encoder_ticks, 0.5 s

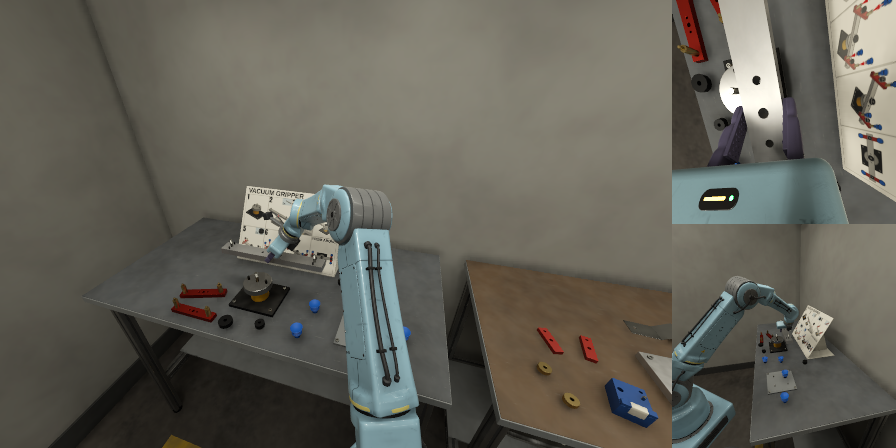R joints 35 42 22 83 13 46 95, 695 -150 151, 48 35 -80, 58 -81 0, 40. Torso joints 500. Base. Camera 12 129 663, 68 -54 -50, -62 -79 0
2445,2521,2297,2988,2198,2567,3126,40,500,0,0,2048

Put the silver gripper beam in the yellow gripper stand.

2440,2454,2343,3153,2268,2430,3161,30,501,0,0,2048
